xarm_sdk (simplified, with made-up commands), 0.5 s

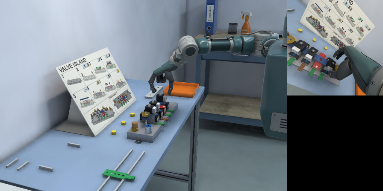R 548 -299 122, 1 1 -100, 100 9 1, 52, tips 15 13 124, 24 80 125, 6 80 125, -10 40 66, -22 39 60. Base. Camera 51 859 556, 42 -84 -34, -89 -45 -1
arm.set_servo_cartesian([548.4, -299.3, 121.7, 179.6, -0.4, 95.3])
arm.set_gripper_position(460)
arm.move_thumb(14.9, 13.2, 124.1)
arm.move_index(23.9, 79.9, 125.4)
arm.move_middle(6.0, 80.3, 125.4)
arm.move_ring(-10.1, 40.3, 66.1)
arm.move_little(-21.5, 39.3, 59.6)
base.move(0.0, 0.0, 0.0)

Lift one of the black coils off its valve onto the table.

arm.set_servo_cartesian([549.0, -299.5, 92.0, 179.5, -0.4, 95.3])
arm.set_gripper_position(351)
arm.move_thumb(14.9, 20.5, 124.2)
arm.move_index(23.8, 74.9, 125.4)
arm.move_middle(6.0, 74.7, 125.4)
arm.move_ring(-10.1, 40.4, 65.8)
arm.move_little(-21.4, 39.1, 59.6)
base.move(0.0, -0.1, 0.0)
